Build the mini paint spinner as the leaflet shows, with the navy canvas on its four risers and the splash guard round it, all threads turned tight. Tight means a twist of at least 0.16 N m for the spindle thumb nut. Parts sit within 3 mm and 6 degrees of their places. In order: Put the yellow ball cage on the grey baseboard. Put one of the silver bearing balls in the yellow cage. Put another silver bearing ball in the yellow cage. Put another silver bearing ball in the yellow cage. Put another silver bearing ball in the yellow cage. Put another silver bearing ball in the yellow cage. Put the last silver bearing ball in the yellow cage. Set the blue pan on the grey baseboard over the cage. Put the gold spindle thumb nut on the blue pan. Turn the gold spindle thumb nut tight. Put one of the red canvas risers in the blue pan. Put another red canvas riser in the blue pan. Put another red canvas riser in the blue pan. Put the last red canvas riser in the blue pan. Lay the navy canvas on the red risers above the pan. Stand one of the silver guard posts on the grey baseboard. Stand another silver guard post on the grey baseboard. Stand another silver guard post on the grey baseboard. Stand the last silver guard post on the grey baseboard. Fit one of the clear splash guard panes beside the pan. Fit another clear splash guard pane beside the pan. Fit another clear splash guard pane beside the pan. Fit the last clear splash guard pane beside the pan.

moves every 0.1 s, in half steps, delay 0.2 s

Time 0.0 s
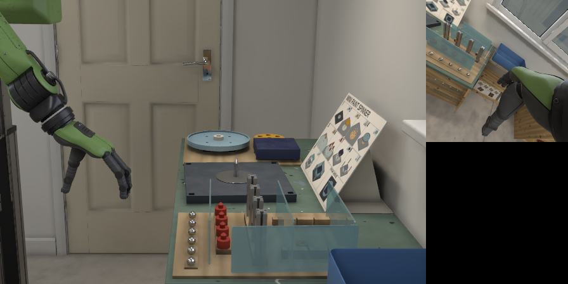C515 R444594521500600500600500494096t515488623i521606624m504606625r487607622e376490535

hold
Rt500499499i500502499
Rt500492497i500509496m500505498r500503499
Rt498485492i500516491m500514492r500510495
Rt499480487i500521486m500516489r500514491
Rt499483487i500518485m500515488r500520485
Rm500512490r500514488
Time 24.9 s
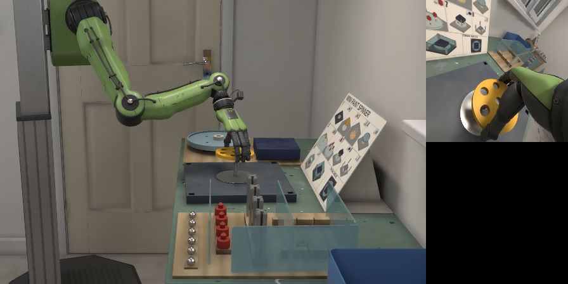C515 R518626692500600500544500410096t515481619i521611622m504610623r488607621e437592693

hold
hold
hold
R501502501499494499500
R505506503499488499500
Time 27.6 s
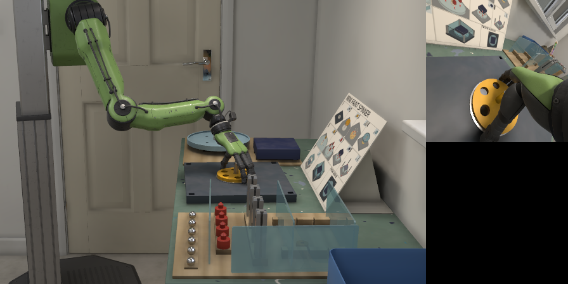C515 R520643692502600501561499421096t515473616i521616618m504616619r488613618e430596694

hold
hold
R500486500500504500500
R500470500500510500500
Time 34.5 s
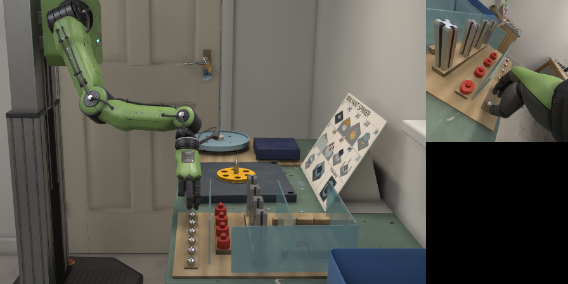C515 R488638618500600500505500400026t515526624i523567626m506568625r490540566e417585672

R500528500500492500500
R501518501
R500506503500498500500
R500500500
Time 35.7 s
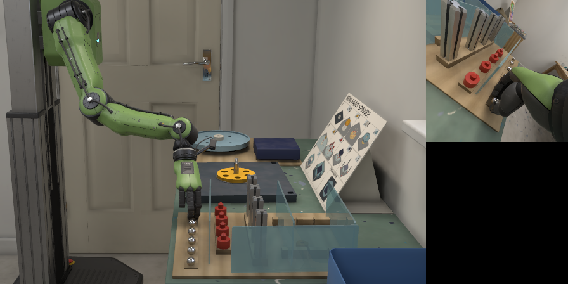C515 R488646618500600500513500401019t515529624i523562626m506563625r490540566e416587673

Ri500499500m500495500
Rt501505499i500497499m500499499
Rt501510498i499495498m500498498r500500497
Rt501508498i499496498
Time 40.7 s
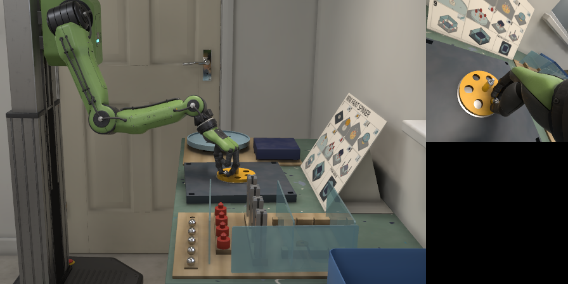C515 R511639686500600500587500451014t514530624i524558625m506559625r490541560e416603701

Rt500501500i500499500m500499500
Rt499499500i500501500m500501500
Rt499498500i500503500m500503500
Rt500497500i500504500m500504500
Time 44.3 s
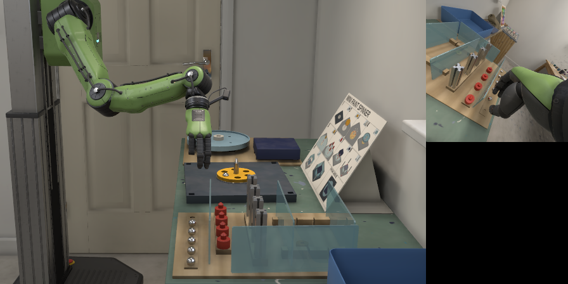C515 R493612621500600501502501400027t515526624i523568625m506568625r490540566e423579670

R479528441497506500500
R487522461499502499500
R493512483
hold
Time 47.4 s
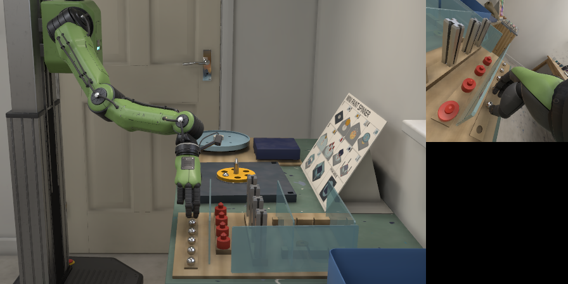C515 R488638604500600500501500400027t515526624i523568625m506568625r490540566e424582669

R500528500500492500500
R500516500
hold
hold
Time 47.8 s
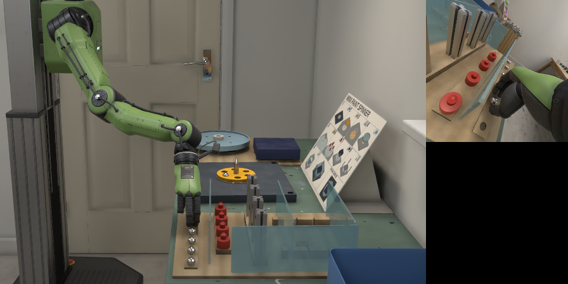C515 R488645605500600500507500400027t515526624i523568625m506568625r490540566e424584670

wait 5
Rt500505500i500496500m500496500
hold
Ri500496500m500495500
Rt500503500i500496500m500495500
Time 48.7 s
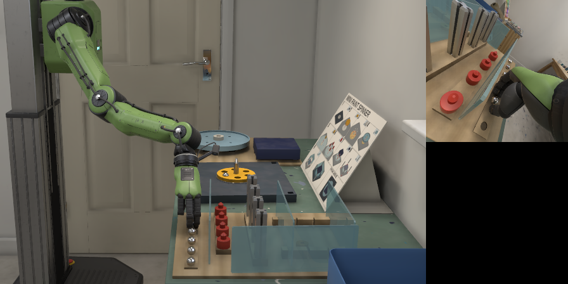C515 R488646605500600500507500400025t515527624i523567625m506567625r490540566e424584670

Rt500503500i500496500m500495500
Rt500499500i500496500m500495500
Rt500498500i500496500m501500500
R500500500t500503500i500499500m500499500
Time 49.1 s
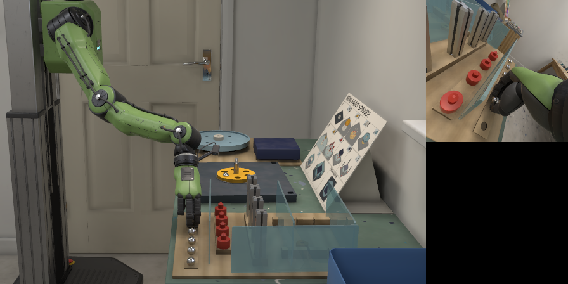C515 R488646605500600500507500400016t515531624i524561625m506561625r490540566e424584670

R500500500t500508498i500498499m500497498r500500498
Rr500500497
Rt500506499r500500497
Ri499497499m500497499r500500497
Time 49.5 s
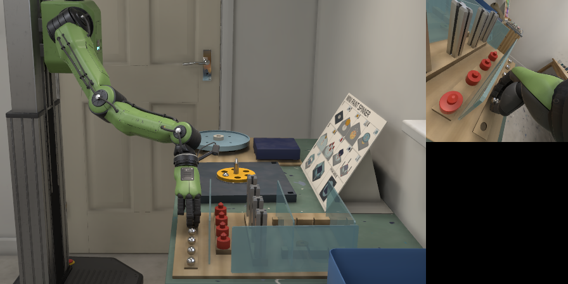C515 R488646605500600500507500400015t515530625i524560626m506561626r490540566e424584670

hold
Rr500501498
hold
R500488500500502500500
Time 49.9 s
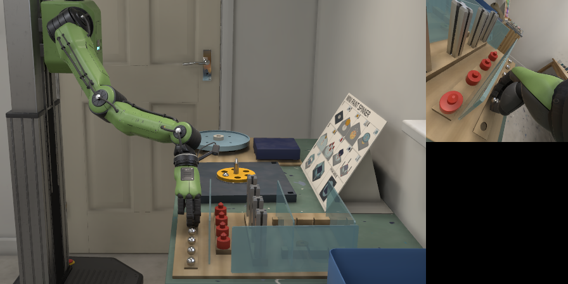C515 R488646605500600500507500400014t515531625i524559625m506560625r490540562e424584670

R500466500500508500500
R500438500500514500500
R500414500500518500500
R500400500500520500500
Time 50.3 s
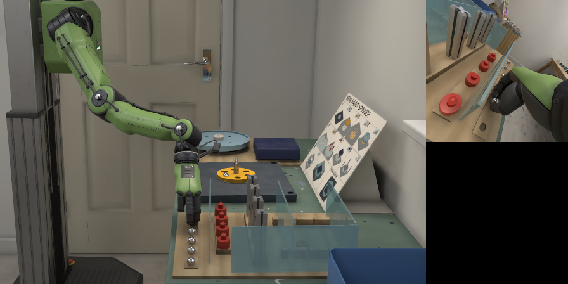C515 R488643605500600500505500400014t515531625i524560625m506560625r490541561e424583669

R499394501500516500500t501507498r500501499
R501404504500510500500t501508498m500496499r500501498
R504424510
R508446525501498501500r500500498
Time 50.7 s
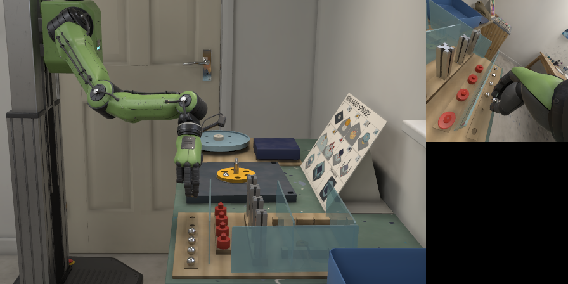C515 R488622605500600500492500400014t515531625i524560625m506560625r490541560e424579666

R517464544501492501500t500507498
R529478565500484500500
R536486586500474500500
R538494594501468501500
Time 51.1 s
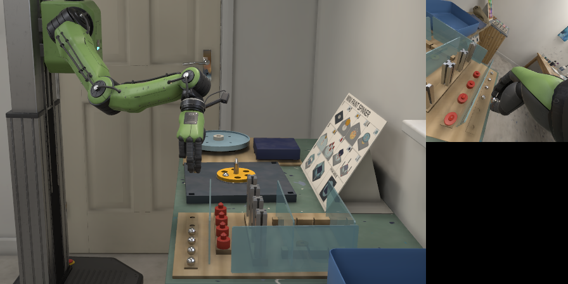C515 R490609610500600500492500400013t515532625i524560625m506560626r490542558e425577665

R540502596501464501500
R539508592500462500500t500508498
R539510586500462500500
R539510583501462499500
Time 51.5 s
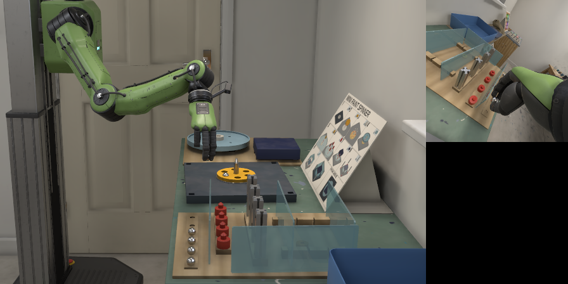C515 R498608629500600500515500401013t515532625i524560625m506560626r490542558e426584671

R538510582501462499500
R536512583501462501500
R536512583501462501500
R536510583501464499500
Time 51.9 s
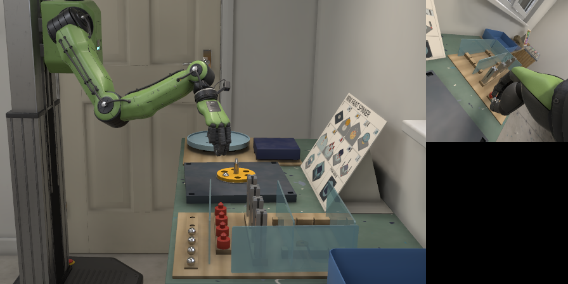C515 R505610645500600500539500408013t515532625i524560625m506560626r490542558e427590678

R536512583501464499500
R536512586500462500500
R536512586500462500500
R537514587500462500500
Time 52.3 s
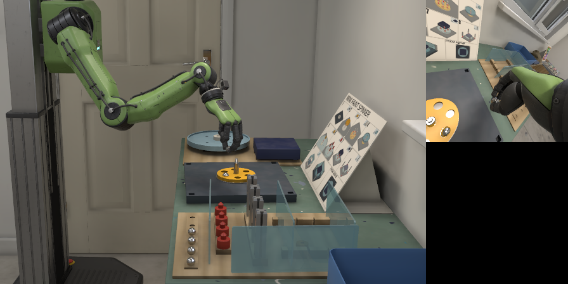C515 R513613665500600500566500425013t515532625i524560625m506560626r490542558e429595687

R539518592501462499500
R537524587501464499500
R534532580500468500500
R526542562500476500500
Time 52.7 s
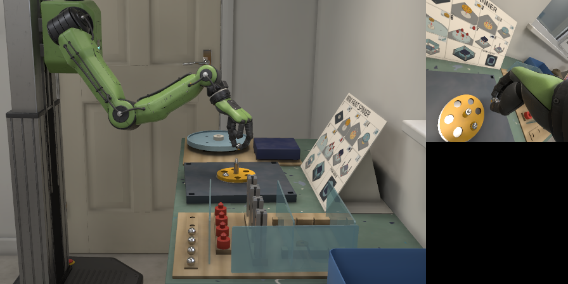C515 R520615681500600500583500444013t515532625i524560625m506560626r490542558e433598699

R516552542501484499500
R507556523501490499500
R504550510
R501534504500498500500
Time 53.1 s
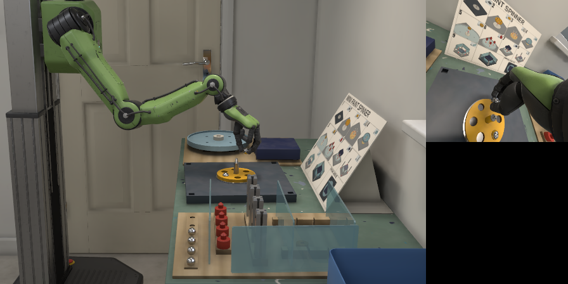C515 R527625696500600500593500463013t515532625i524560625m506560626r490542558e434600708

R500514503
R500504500
hold
hold
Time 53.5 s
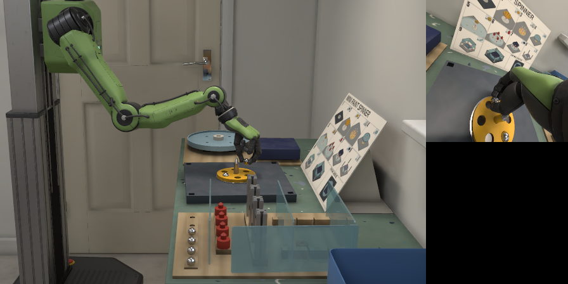C515 R527632698500600500594500466013t515532625i524560625m506560626r490542558e433602709

hold
R497512500
R497526500
R499532499
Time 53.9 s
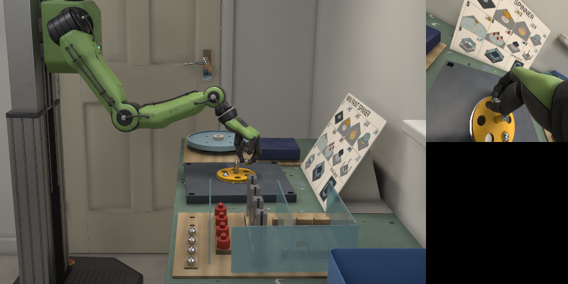C515 R527633698500600500594500466013t515532625i524560625m506560626r490542558e433602709

R500526500499498499500
R500514500
R499504501500500500500
hold
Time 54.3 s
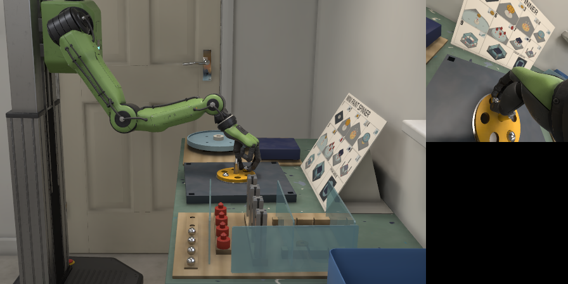C515 R527639697500600500594500467013t515532625i524560625m506560626r490542558e431603709

hold
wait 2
Rt500504499i500499500m500498499
Rt501500500i500499500m500499500
Rt500498500i500501500m500502500
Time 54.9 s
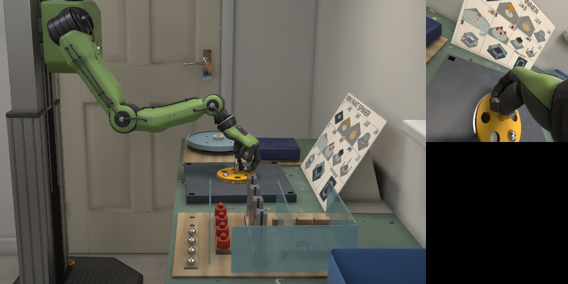C515 R527639697500600500594500467013t515532624i524560625m506560626r490542558e431603709

Rt500497500i500503500m500503500
Rt500496500i500504500m500504500
Rt500495500i500506500m500507500r500499502
Rm500505500r500499505
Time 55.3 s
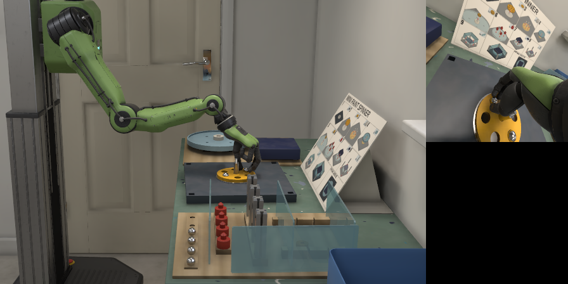C515 R527639697500600500594500467018t515529625i524562625m507563626r490542558e431603709

Ri500503500r500499506
Rr500499505
Ri500501500r500499503
Rr500500502
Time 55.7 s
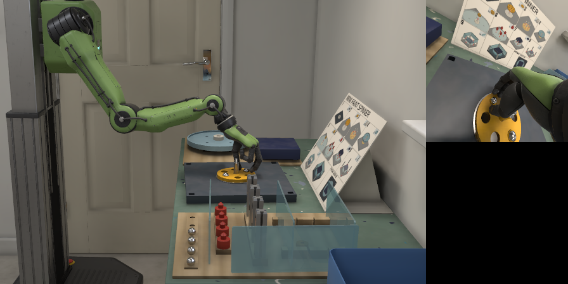C515 R527639697500600500594500467027t515525625i524567625m507568626r490541563e431603709

hold
hold
hold
R500482500
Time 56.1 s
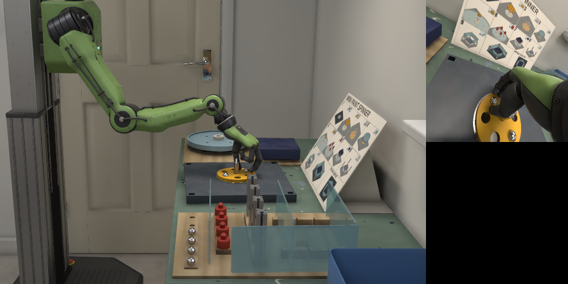C515 R527639697500600500594500467028t515525625i524568625m507568626r490540565e431603709

R501462499500502500500
R503444500t500501500
R501436501500502500500
R499444501500502500500
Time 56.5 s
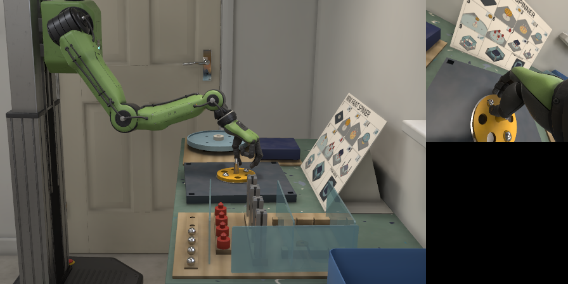C515 R527635697500600500594500466028t515525625i524568625m507568626r490540566e432603709

R500458500500502500500
R500478500
hold
hold
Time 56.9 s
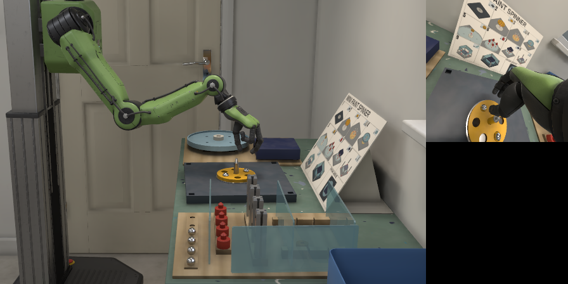C515 R527623697501600500593499465027t515526625i524568625m507568626r490540566e435601708

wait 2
B500500501
B500500506
B500500514
B500500522
B500500529
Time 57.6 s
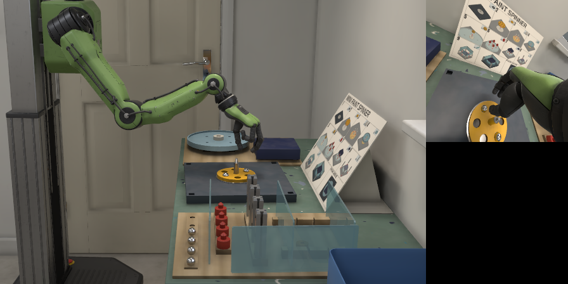C515 R527623698500600500594500465027t515526625i524568625m507568626r490540566e435600708

B500500536
R501500501 B500500543
B500500549
B500500554
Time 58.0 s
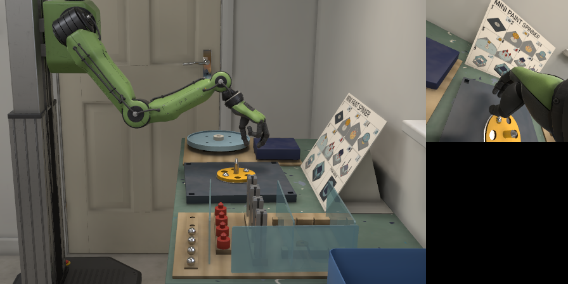C515 R533623712500600500596500473027t515526625i524568625m507568626r490540566e440600714

B500500560
R499500501 B500500565
R500500503 B500500569
R500500503500500500500 B500500573
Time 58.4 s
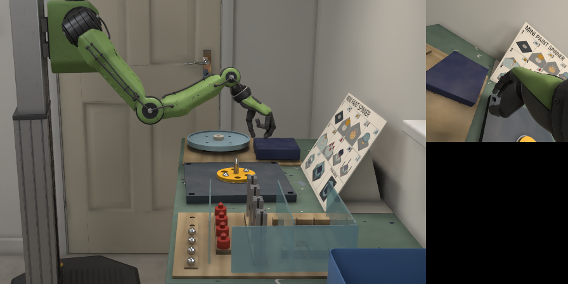C515 R540623744500600500600500491027t515526625i524568625m507568626r490540566e448600727

B500500577
B500500580
B500500581
B500500583
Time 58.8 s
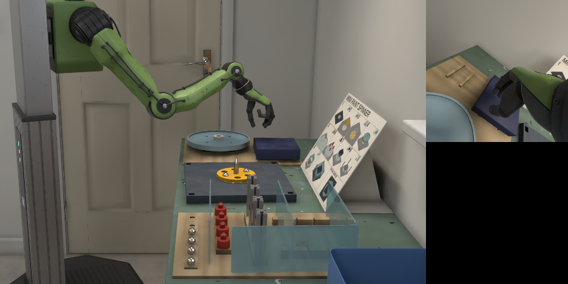C515 R542623783500600500599500514027t515526625i524568625m507568626r490540566e455600745

B500500585
B500500585
B500500585
B500500583
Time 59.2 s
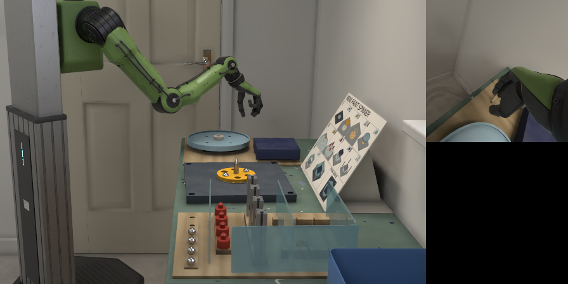C515 R533623826500600500592500538027t515526625i524568625m507568626r490540566e459600768

B500500582
B500500579
B500500575
B500500573
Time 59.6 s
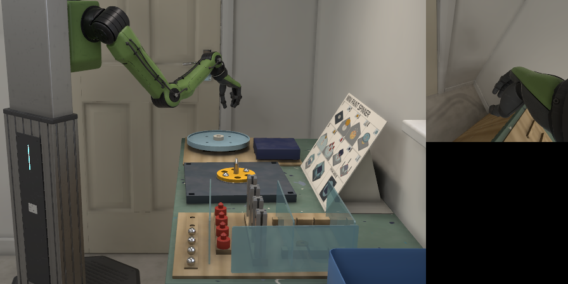C515 R514623865500600500580500560027t515526625i524568625m507568626r490540566e456600791

B500500569
B500500563
B500500558
B500500553
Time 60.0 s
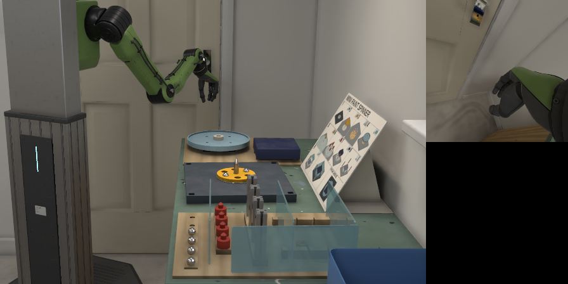C515 R490623894500600500566500576027t515526625i524568625m507568626r490540566e449600809

B500500547
B500500540
R501500499 B500500533
B500500526
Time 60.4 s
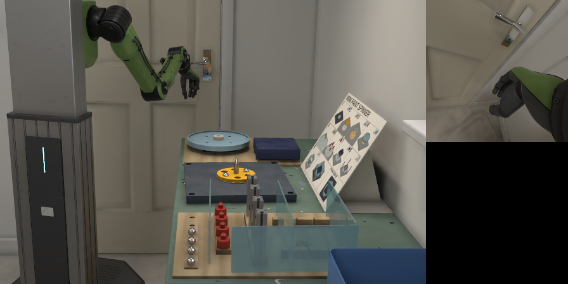C515 R469623911500600500553500585027t515526625i524568625m507568626r490540566e442600822

B500500519
B500500512
R501498499
B493500501
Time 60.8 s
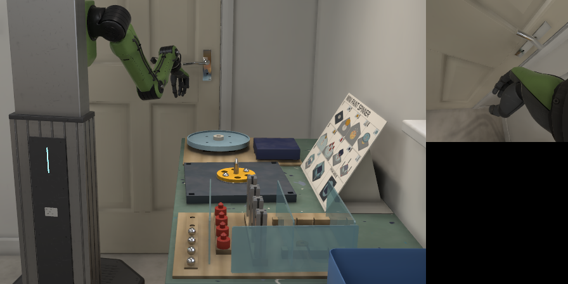C515 R459623918500600500547500588027t515526625i524568625m507568626r490540566e437600828

B481500500
B468500500
B456500500
R498496494 B447500500
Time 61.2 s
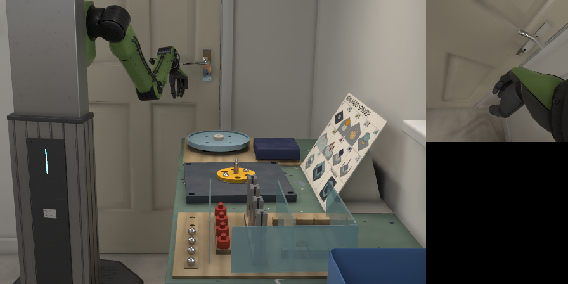C515 R458623914500600500547500589027t515526625i524568625m507568626r490540566e436600825

B441500500
B438500500
B438500501
B441500501
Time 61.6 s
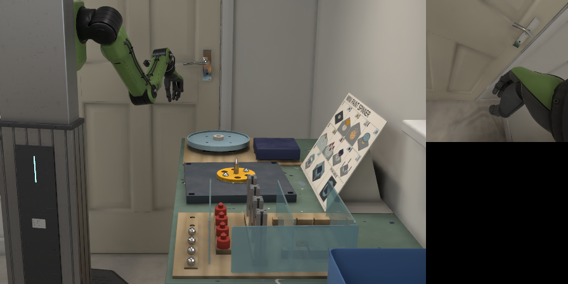C515 R454623890500600500546500589027t515526625i524568625m507568626r490540566e433600803

B447500501
B456500500
B467500500
B480500500
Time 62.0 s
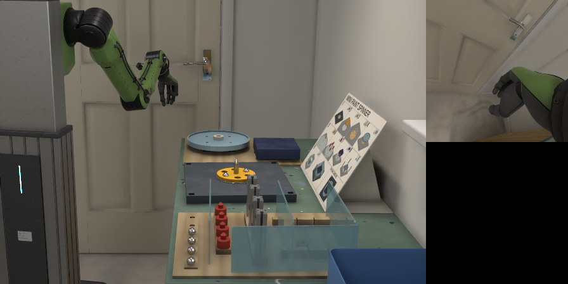C515 R450622866500600501546499589027t515526625i524568625m507568626r490540566e429600778

B493500499
B500500495
B501500488
B500500479
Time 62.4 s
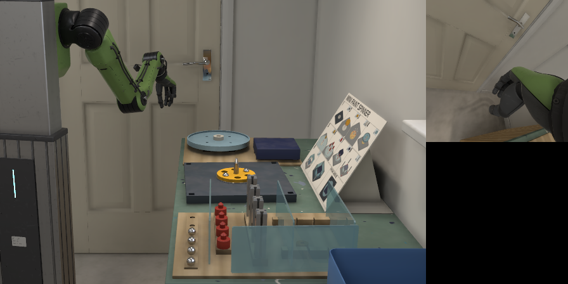C515 R449622858500600501546499589027t515526625i524568625m507568626r490540566e427600769

B500500471
R502498496 B500500463
B500500456
B500500450
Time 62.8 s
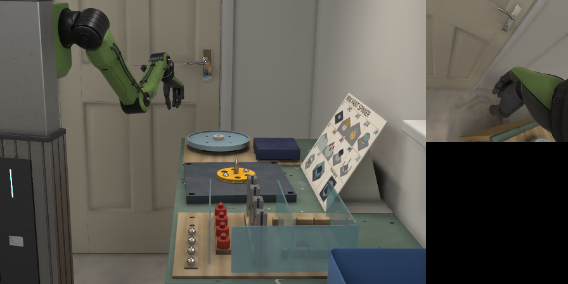C515 R457623854500600500551500586027t515526625i524568625m507568626r490540566e431600765

R501500499500500500500 B500500444
B500500438
B500500433
B500500428
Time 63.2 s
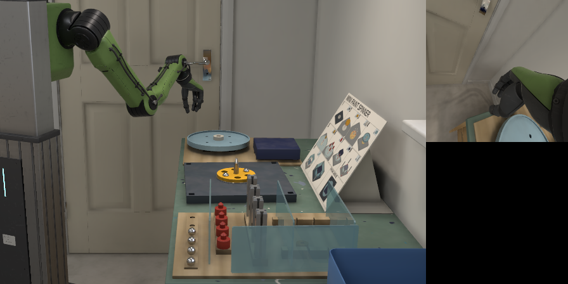C515 R478623837500600500563500577027t515526625i524568625m507568626r490540566e438600754

B500500425
B500500422
B500500419
R500498497500502500500 B500500417
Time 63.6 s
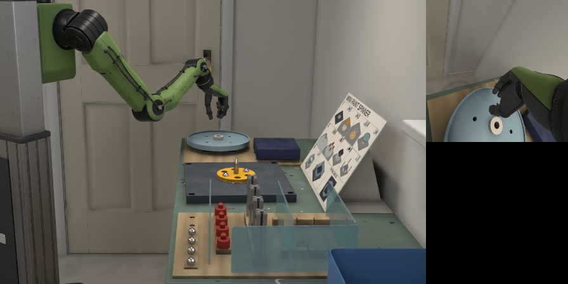C515 R505623805500600500580500560027t515526625i524568625m507568626r490540566e446600736

B500500417
B500500416
R500500500 B500500417
B500500418
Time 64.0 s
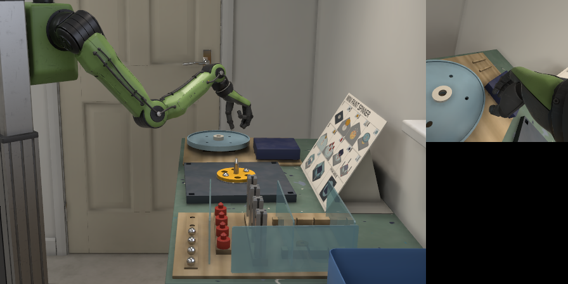C515 R524623766500600500593500537027t515526625i524568625m507568626r490540566e450600713

B500500420
B500500424
B500500427
B500500431
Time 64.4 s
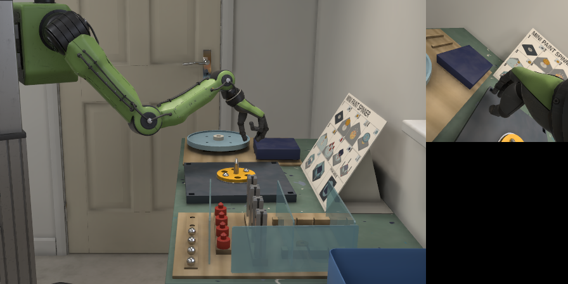C515 R533623724500600500599500514027t515526625i524568625m507568626r490540566e448600691

B500500436
R499500501 B500500443
B500500448
B500500455
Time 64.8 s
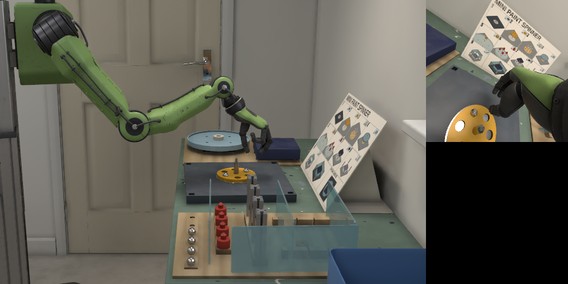C515 R532623689500600500600500494027t515526625i524568625m507568626r490540566e442600673

R501500501 B500500462
B500500469
B500500477
B500500485
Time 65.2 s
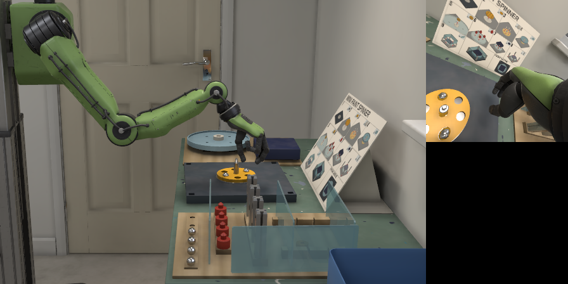C515 R528623667500600500598500481027t515526625i524568625m507568626r490540566e436600662

R500498503500498500500 B500500493
hold
hold
R491494484500506500500
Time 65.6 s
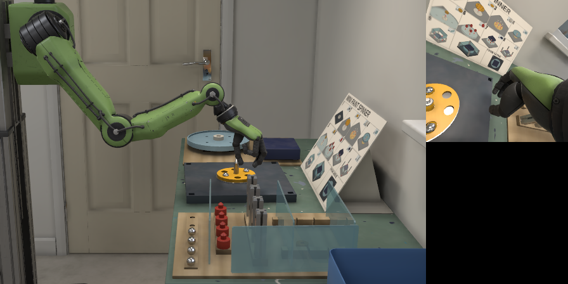C515 R526623660500600500597500478027t515526625i524568625m507568626r490540566e434600658

R482488462500514500500
R471482443500524500500
R462478430500530500500
R459476424500534500500
